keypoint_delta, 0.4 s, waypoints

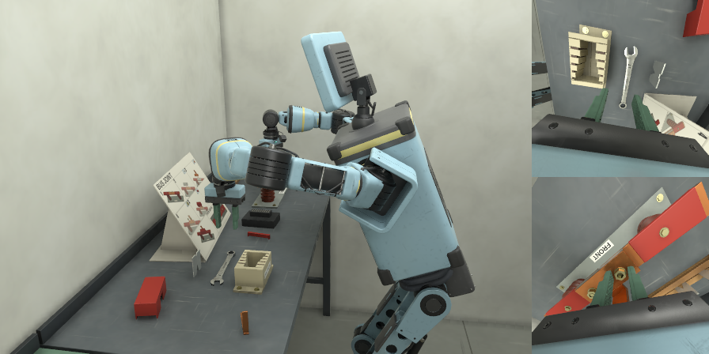R 4 584 2083, -1 100 0, -64 -1 -76, 26. L -138 561 1361, 0 100 0, -96 0 27, 43. Base. Camera 724, -1 29 96, 100 4 0

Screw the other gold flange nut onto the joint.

R500500500491500492508500509
